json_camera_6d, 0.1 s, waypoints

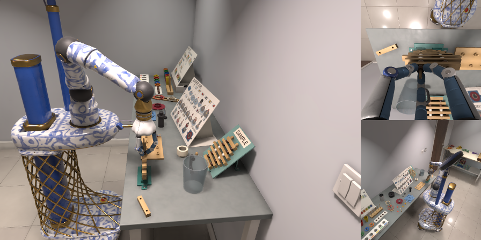R -146 125 946, -6 90 44, 37 -39 84, 12, tips 0 -15 146, 11 7 146, -12 8 146. Base. Camera 701, 5 -89 -45
{"arm": {"position": [-0.146, 0.125, 0.946], "rotation": [-0.928, -0.213, 0.305, 0.367, -0.390, 0.845], "gripper": 0.012, "thumb": [0.000, -0.015, 0.146], "index": [0.011, 0.007, 0.146], "middle": [-0.012, 0.008, 0.146]}, "base": [0.000, 0.000, 0.000]}

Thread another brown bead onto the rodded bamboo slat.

{"arm": {"position": [-0.146, 0.125, 0.946], "rotation": [-0.928, -0.211, 0.306, 0.367, -0.389, 0.845], "gripper": 0.015, "thumb": [0.000, -0.017, 0.146], "index": [0.012, 0.008, 0.146], "middle": [-0.013, 0.008, 0.146]}, "base": [0.001, 0.000, 0.000]}
